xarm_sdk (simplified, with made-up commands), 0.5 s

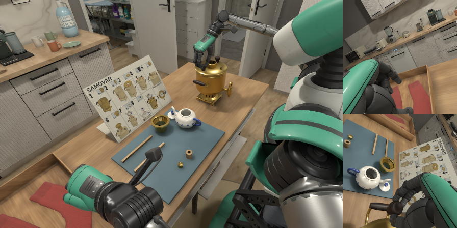R 502 -252 266, 0 0 -100, 41 91 0, 20, tips 15 28 124, 24 64 126, 6 62 125, -10 43 56, -22 42 51. L 412 455 280, 49 -10 -86, -85 -25 -46, 32, tips 16 -14 124, 15 -79 126, 6 -44 74, -10 -40 66, -21 -39 60. Base. Camera 95 520 699, 48 -59 -65, -80 -59 -6
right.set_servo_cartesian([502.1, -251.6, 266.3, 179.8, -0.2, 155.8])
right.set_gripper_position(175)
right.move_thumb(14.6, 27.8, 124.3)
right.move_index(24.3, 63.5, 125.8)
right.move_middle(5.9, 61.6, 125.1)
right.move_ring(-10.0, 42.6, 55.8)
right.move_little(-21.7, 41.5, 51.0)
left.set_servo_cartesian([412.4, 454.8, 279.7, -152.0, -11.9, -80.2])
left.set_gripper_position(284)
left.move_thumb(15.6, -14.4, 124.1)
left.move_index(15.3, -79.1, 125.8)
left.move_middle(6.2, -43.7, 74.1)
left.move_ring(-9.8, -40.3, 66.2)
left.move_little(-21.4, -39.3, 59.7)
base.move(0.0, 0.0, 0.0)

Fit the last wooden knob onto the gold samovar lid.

right.set_servo_cartesian([511.3, -288.6, 257.7, 180.3, -0.4, 156.8])
right.set_gripper_position(43)
right.move_thumb(15.9, 37.7, 122.2)
right.move_index(22.3, 55.6, 123.8)
right.move_middle(5.8, 59.4, 124.5)
right.move_ring(-10.5, 42.1, 55.8)
right.move_little(-21.0, 40.7, 51.8)
left.set_servo_cartesian([412.7, 455.1, 279.5, -152.0, -11.9, -80.2])
left.set_gripper_position(285)
left.move_thumb(15.5, -14.1, 124.1)
left.move_index(15.3, -79.0, 125.8)
left.move_middle(6.2, -43.7, 74.0)
left.move_ring(-9.9, -40.2, 65.4)
left.move_little(-20.9, -39.2, 59.0)
